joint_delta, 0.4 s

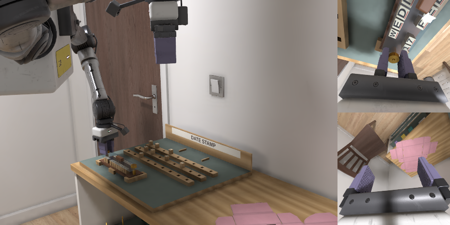R joints 139 75 -120 126 -70 98 -131, 365 -367 1401, 0 0 -100, 0 100 0, 94. L joints 3 81 -76 119 27 -41 -157, 141 428 916, 0 0 -100, -69 -72 0, 23. Torso joints 661. Base. Camera 332 -1241 1513, 4 96 -26, 100 -5 -4

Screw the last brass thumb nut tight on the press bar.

L500500500500500499500518 B500500500
